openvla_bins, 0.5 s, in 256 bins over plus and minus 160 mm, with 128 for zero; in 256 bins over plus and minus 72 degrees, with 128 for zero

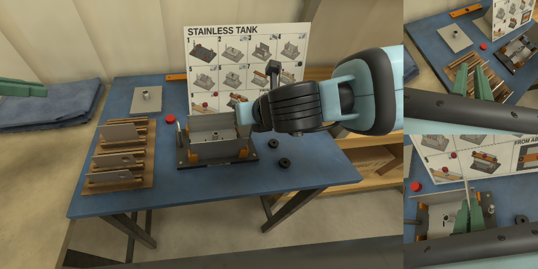R 115 -58 482, -14 -7 99, 98 -15 13, 3. L -346 -94 369, 52 -9 85, 76 49 -41, 13. Base. Head -5 50. Camera 464, 0 -64 -77

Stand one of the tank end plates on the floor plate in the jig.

131 141 144 128 133 133 0 128 128 128 128 128 128 30 128 128 128 128 128
